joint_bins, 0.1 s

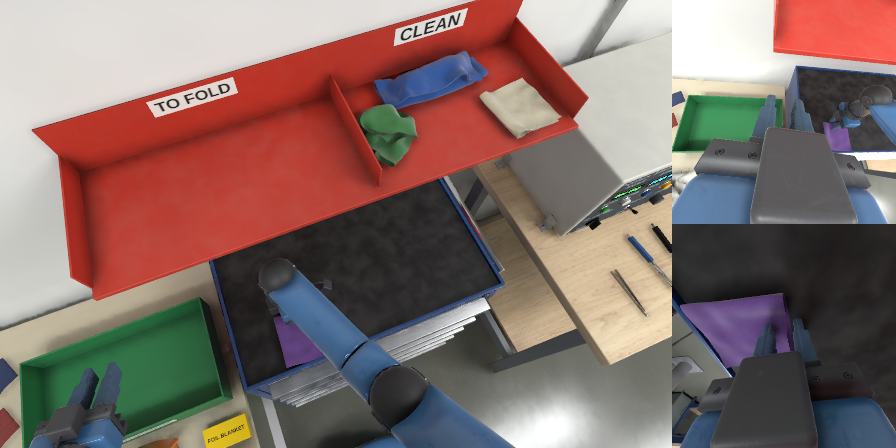R joints -22 43 41 2 -88 -68, 605 5 14, -8 0 -100, 100 0 -8, 27. L joints 22 12 143 26 -100 -12, 528 296 357, 84 -12 -53, -14 -99 0, 24. Torso joints 844. Base. Camera 336 -20 991, 42 -15 -90, -37 -93 -2

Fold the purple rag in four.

128 127 130 128 127 128 65 128 128 128 128 128 128 66 128 128 128 128
